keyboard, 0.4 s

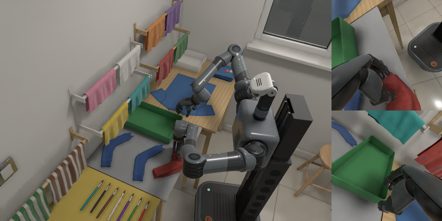R 191 1205 1261, 1 100 0, -83 1 56, 40, tips 17 19 124, 26 75 125, 6 75 125, -15 75 121. L 165 1314 1020, -9 85 -52, -13 -52 -84, 44, tips 17 -17 123, 26 -77 125, 6 -77 125, -15 -77 121. Base. Camera 1346, 5 68 73, 100 -7 0

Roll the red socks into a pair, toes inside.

R> x1 L> f5 s4 x9 thumb 0 -6 1 index 0 7 0 middle 0 6 0 ring 0 6 0
